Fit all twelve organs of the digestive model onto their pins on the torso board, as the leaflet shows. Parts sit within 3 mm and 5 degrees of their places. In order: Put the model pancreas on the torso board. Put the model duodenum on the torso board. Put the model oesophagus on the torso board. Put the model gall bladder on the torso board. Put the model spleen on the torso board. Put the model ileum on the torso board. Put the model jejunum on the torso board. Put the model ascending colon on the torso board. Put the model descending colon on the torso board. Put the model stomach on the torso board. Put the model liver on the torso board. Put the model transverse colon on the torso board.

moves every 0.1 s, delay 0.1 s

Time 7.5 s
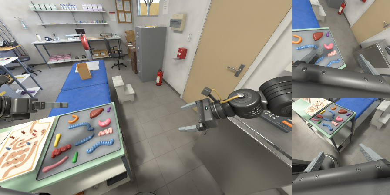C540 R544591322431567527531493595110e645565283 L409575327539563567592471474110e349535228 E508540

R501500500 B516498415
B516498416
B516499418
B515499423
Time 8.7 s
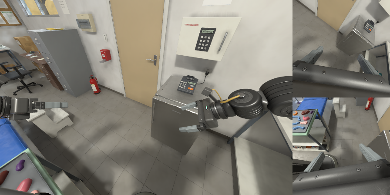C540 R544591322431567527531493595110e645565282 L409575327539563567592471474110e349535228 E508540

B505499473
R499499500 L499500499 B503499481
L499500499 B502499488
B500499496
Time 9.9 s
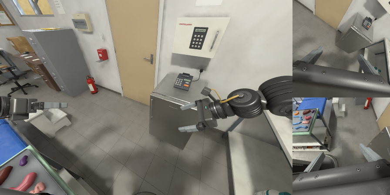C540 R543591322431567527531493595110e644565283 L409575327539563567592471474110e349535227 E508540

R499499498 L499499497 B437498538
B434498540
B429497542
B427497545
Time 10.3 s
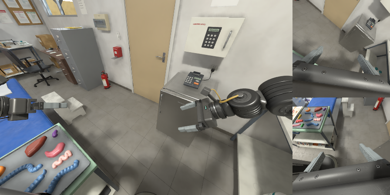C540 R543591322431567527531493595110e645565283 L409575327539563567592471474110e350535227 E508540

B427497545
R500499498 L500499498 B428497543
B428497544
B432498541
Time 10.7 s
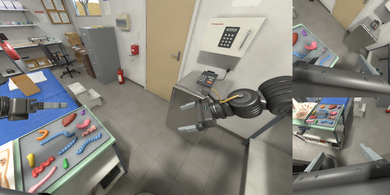C540 R543591322431567527531493595110e644565283 L409575327539563567592471474110e350535227 E508540

B435498539
B439498538
B444498536
B451499531
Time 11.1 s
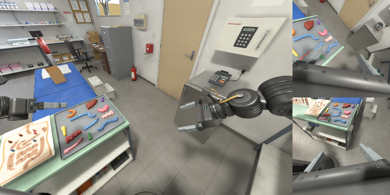C540 R543591322431567527531493595110e644565283 L409575327539563567592471474110e349535227 E508540

B457499526
R502501502 B464499522
B472499517
L502500502 B481500510
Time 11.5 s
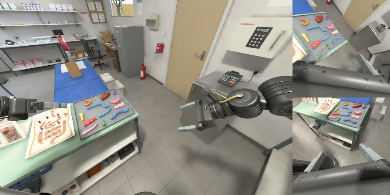C539 R543591322431567528531493595110e644565284 L409575327539563567592471474110e349535227 E508540

R501501502 B490500505
B498500505
B503500510
B506500517
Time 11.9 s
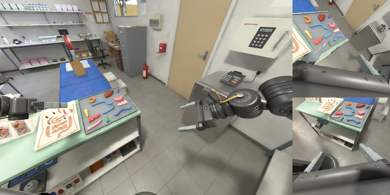C539 R543591322431567528531493595110e644565284 L409575327539563567592471474110e349535228 E508540

B508500525
L498500499 B511500532
B513500540
R499500501 B516501547
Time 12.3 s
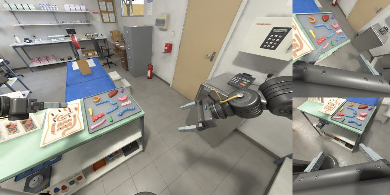C539 R543591322431567528531493595110e644565283 L409575327539563567592471474110e349535227 E508540

L500501501 B519501553
L499501500 B521501558
B522501563
L499499499 B524502570
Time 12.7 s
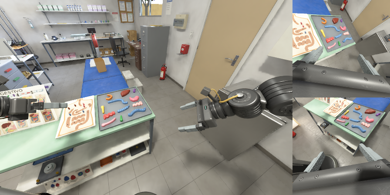C540 R543591322431567527531493595110e644565283 L409575327539563567592471474110e349535227 E508540

R499500500 B526502575
B528502578
B529502581
B530502585
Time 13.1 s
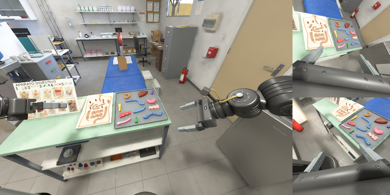C540 R543591322431567527531493595110e644565284 L409575327539563567592471474110e349535227 E508540

B531503588
L499500499 B532503590
B531503588
B531503586
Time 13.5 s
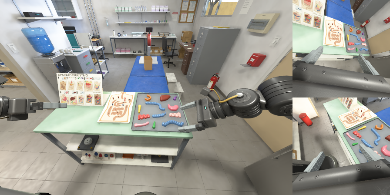C540 R543591322431567527531493595110e644565283 L409575326539563567592471474110e349535226 E508540

B531503585
B531503584
B530503582
B528503577
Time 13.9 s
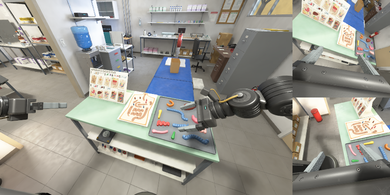C540 R543591322431567527531493595110e644565284 L409575326539563567592471474110e349535226 E508540

B527503575
B525502569
B524502564
B522502559
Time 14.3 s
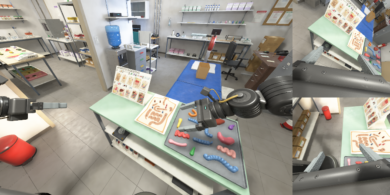C540 R543591322431567527531493595110e644565283 L409575326539563567592471474110e349534226 E508540

B520502556
B517502548
B515501542
R501499498 L501500499 B513501534
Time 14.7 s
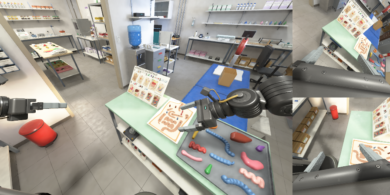C540 R543591322431567527531493595110e644565283 L409575326539563567592471474110e349534226 E508540

B510501527
B507501521
L501499500 B505501514
B502501507
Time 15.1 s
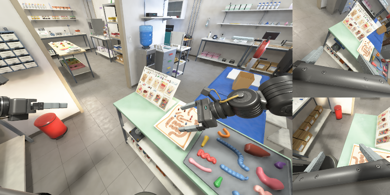C540 R543591322431567527531493595110e644565283 L409575326539563567592471474110e349535226 E508540

hold
R501500499
hold
hold
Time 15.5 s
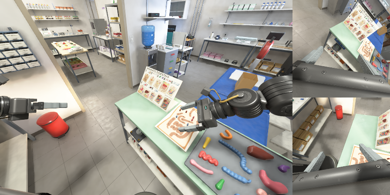C540 R543591322431567527531493595110e644565283 L409575327539563567592471474110e349535227 E508540

hold
B500500500 E498500
E483503
E456507
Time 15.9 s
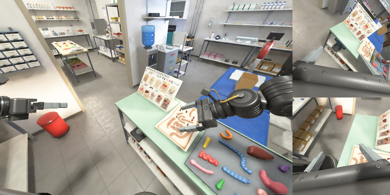C540 R543591322431567527531493595110e644565283 L409575327539563567592471474110e349535227 E508540

E421513
E389517
E367521
E358522
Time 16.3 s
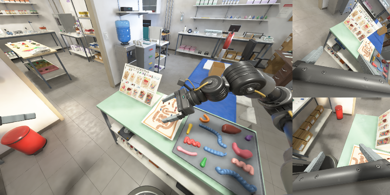C542 R518590329427567508505493600110e625564318 L387574299520563575596471499110e355534187 E492542

E364521
E384518
E416513
hold
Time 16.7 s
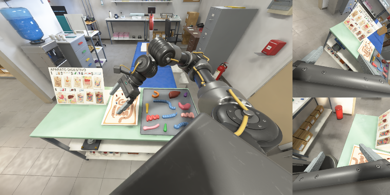C547 R461588322434567467450493586110e557562371 L368573224476563574581471552110e403532114 E459547

hold
hold
hold
hold
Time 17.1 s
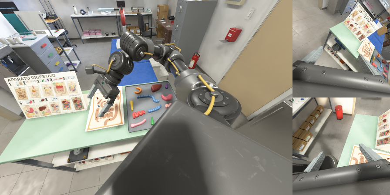C549 R447588314440567457436493577110e534562378 L371572203464563569571471564110e424532099 E450549

hold
hold
R501501504501504499460
R503503509501508498460
R505506514501513497460
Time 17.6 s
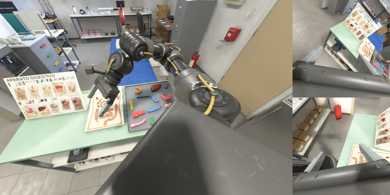C549 R447588315439568459439493579102e534562379 L371572202464563569571471564110e424531099 E450549

R506510518502516496460
R507512520502518495460e505487501
R507513520502519495467e503484501
R507513519502518495500e501481501
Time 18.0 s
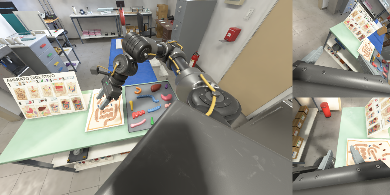C549 R449592322436573475459494591047e536559379 L371572202464563569571471564110e424532099 E450549

R507515519501518495500e498482499
R507515520501519494500e496482500
R508516520501519494500e494483500
R509516519500518494500e494482499
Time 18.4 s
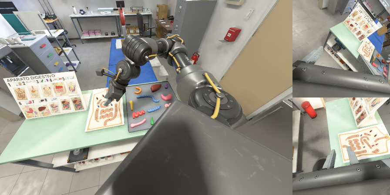C549 R452599330438578494484495599036e536552379 L371572202464563569571471564110e424532099 E450549

R509517519500518495500e492484498
R508517518500518495500e489486498
R508518518499519494500e487486498
R509519519498519494500e488487497
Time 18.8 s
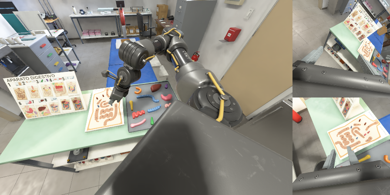C549 R456606338444582509510496599036e533545379 L371572202464563569571471564110e424531099 E450549

R509519518498518495500e490486497
R509519518499518495500e489488498
R510519518498518495500e487490496
R509519517498518495500e488490497
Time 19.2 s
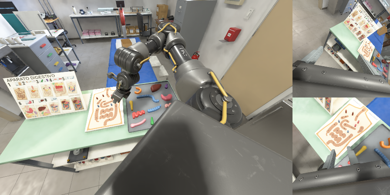C549 R460614346454587520536497593036e528540377 L371572202464563569571471564110e424532099 E450549

R509520518497519495500e489492497
R509520517497519496500e490493497
R510520517497519496500e492494498
R510521517496518496500e494502499
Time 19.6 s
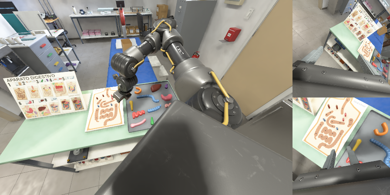C549 R463622353466590527559498580036e524537376 L371572202464563569571471564110e424531099 E450549

R510521517496518496500e497507501
R510521516496518497500e498509501
R509521516496518497500
R509521516496518498500
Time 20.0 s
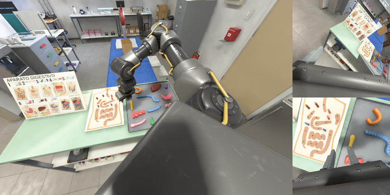C549 R467631360478593529578499562036e522539376 L371572202464563569571471564110e424531099 E450549

R509522515495518498500
R509523515495519498500
R509523515495518498500
R507522513496515499500
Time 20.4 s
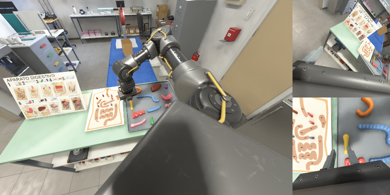C549 R471640367489596526592500539036e523545377 L371572202464563569571471564110e424531099 E450549

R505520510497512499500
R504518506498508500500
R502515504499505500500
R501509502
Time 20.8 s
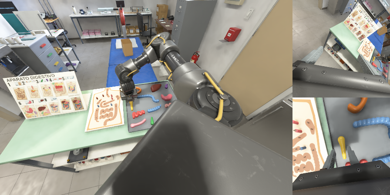C549 R473649370494597524597500524036e524551378 L371572202464563569571471564110e424531099 E450549

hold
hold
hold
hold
